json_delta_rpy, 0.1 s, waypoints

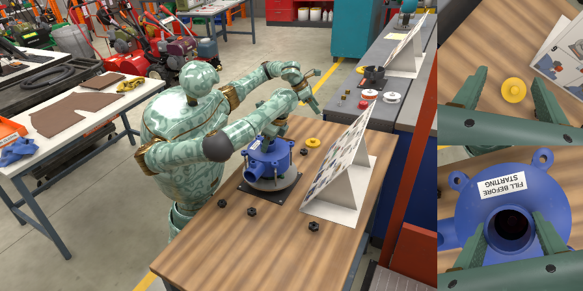R 407 61 1038, -31 0 -95, 0 100 0, 58. L 462 415 1025, 48 23 -84, 44 -90 1, 60. Base. Camera 864 -778 1717, -53 63 -57, 82 56 -13

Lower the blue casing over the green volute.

{"right": {"position": {"x": -1.5, "y": -1.4, "z": -13.7}, "rotation": {"roll": 0.0, "pitch": 0.3, "yaw": 0.1}, "grip": 0.43}, "left": {"position": {"x": -1.3, "y": -1.0, "z": -0.3}}, "base": {"forward": -0.2, "left": 0.7, "turn_left": 0.0}}
